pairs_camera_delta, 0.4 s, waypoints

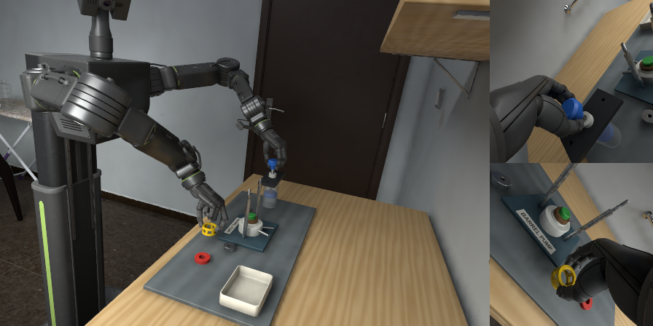R -93 167 889, -12 98 18, 97 16 -18, 32, tips 13 16 105, 20 61 106, 5 61 105, -8 35 48, -18 35 43. L 95 8 1078, 0 97 24, -77 -15 62, 19, tips 12 -22 104, 20 -55 105, 6 -52 105, -8 -36 47, -18 -35 42. Base. Camera 503, 10 -94 -32

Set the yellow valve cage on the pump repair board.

R: position x=-8 y=+24 z=-2 rotation rx=-0.2 ry=-0.2 rz=+0.4 grip=-15 thumb thumb_x=+1 thumb_y=+13 thumb_z=-2 index index_x=-1 index_y=-7 index_z=-1 middle middle_x=+0 middle_y=-5 middle_z=-1 ring ring_x=+0 ring_y=+0 ring_z=+0 little little_x=+1 little_y=+0 little_z=+0 | L: position x=+0 y=-1 z=+0 grip=-15 thumb thumb_x=+2 thumb_y=-12 thumb_z=-3 index index_x=-1 index_y=+8 index_z=-2 middle middle_x=-1 middle_y=+4 middle_z=-1 ring ring_x=+0 ring_y=+1 ring_z=+0 little little_x=+0 little_y=+0 little_z=+0 | base forward=+0 left=+0 turn_left=+0.0
